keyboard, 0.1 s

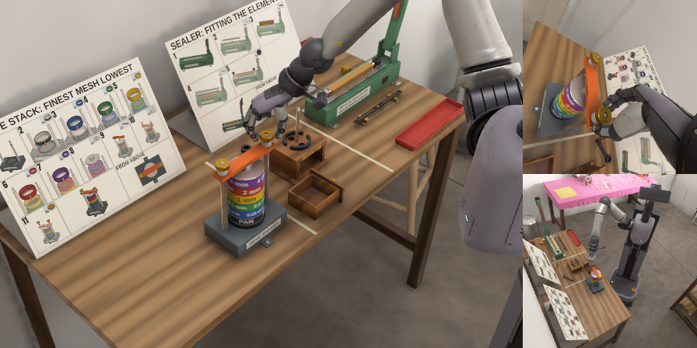R 15 820 1077, 0 100 0, -100 0 -7, 33, tips 14 16 104, 21 62 105, 5 63 105, -8 36 47. Base. Camera 1054, 0 65 76, 100 -1 0

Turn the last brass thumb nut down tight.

> q1 z2
